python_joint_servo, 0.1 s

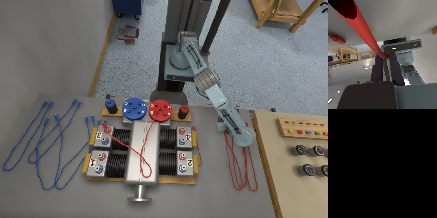R joints -5 71 44 66 -65 125 -9, 513 244 66, -72 -18 -67, 22 -97 2, 13. Torso joints 576. Base. Camera 901 -174 883, -47 7 -88, -4 99 10
arm.servo_j([-0.095, 1.242, 0.763, 1.155, -1.126, 2.176, -0.158])
arm.gripper.move(0.013)
torso.move(0.576)
base.move(0.000, 0.000, 0.000)

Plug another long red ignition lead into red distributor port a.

arm.servo_j([-0.035, 1.120, 0.786, 1.269, -1.074, 2.069, -0.011])
arm.gripper.move(0.000)
